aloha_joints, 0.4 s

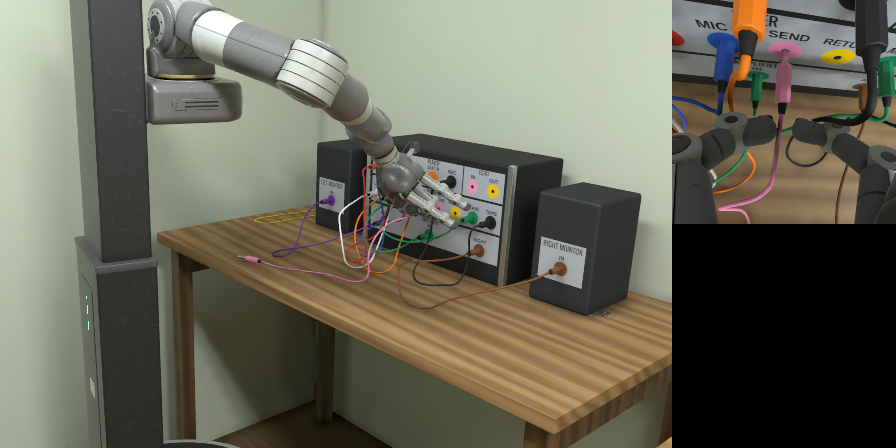R joints 78 97 63 121 -161 57 126, 611 -102 148, 60 4 -80, 23 -97 12, 13, tips 0 -19 158, 30 125 157, 0 17 160, -30 126 156. Torso joints 989. Camera -419 -1528 599, 47 84 -27, 88 -48 3
[1.360, 1.700, 1.102, 2.118, -2.804, 0.997, 2.193, 0.08, 0.000, -0.019, 0.158, 0.030, 0.125, 0.157, 0.000, 0.017, 0.160, -0.030, 0.126, 0.156, 0.989]

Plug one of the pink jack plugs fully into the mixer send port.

[1.360, 1.701, 1.100, 2.118, -2.803, 0.997, 2.193, 0.03, 0.000, -0.014, 0.157, 0.030, 0.125, 0.157, 0.000, 0.011, 0.160, -0.030, 0.125, 0.156, 0.989]
